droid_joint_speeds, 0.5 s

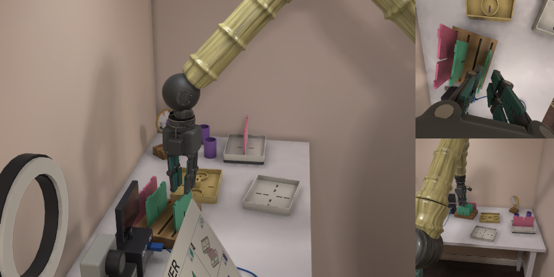R joints 137 0 23 97 -23 -44 122, 761 -17 140, 0 0 -100, -100 -2 0, 22. Torso joints 588. Base. Camera 280 1058 765, 33 -86 -40, -93 -36 0

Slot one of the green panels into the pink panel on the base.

[-0.07, -0.04, -0.04, 0.01, 0.00, 0.10, 0.00, 0.80, 0.000, 0.000, 0.000, 0.000]
